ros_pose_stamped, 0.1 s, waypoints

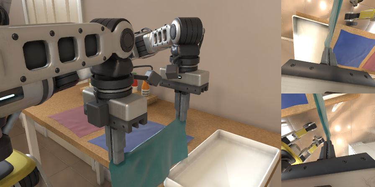R 357 62 182, 0 0 -100, 98 -20 0, 2. L 400 288 181, 0 0 -100, -98 19 0, 2. Base. Camera 572 -224 426, -47 82 -33, 87 49 0
right_pose: {position: {x: 0.3566, y: 0.0625, z: 0.1822}, orientation: {x: 0.774, y: 0.634, z: 0.001, w: 0.001}}
right_gripper: {position: 0.0020}
left_pose: {position: {x: 0.4001, y: 0.2880, z: 0.1812}, orientation: {x: 0.635, y: -0.773, z: 0.002, w: 0.001}}
left_gripper: {position: 0.0019}
base: {forward: 0.0000, left: 0.0000, turn_left: 0.000}

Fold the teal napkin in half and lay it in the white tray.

right_pose: {position: {x: 0.3565, y: 0.0625, z: 0.1822}, orientation: {x: 0.772, y: 0.635, z: 0.002, w: 0.001}}
right_gripper: {position: 0.0006}
left_pose: {position: {x: 0.3999, y: 0.2886, z: 0.1812}, orientation: {x: 0.629, y: -0.777, z: 0.000, w: -0.002}}
left_gripper: {position: 0.0000}
base: {forward: 0.0328, left: 0.0028, turn_left: 0.172}
